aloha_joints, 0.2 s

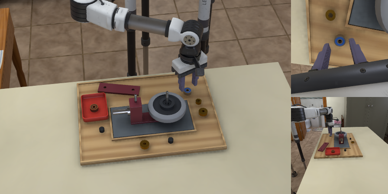R joints 39 95 -91 127 -87 86 45, 590 161 51, 0 1 -100, 68 -73 0, 42. Torso joints 604. Base. Camera 1763 281 1227, -67 -15 -73, -21 98 -1
[0.679, 1.650, -1.580, 2.216, -1.515, 1.509, 0.784, 0.38, 0.604, 0.000, 0.000, 0.000]

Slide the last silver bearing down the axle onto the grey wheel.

[0.679, 1.632, -1.618, 2.214, -1.552, 1.490, 0.782, 0.38, 0.604, 0.000, 0.000, 0.000]
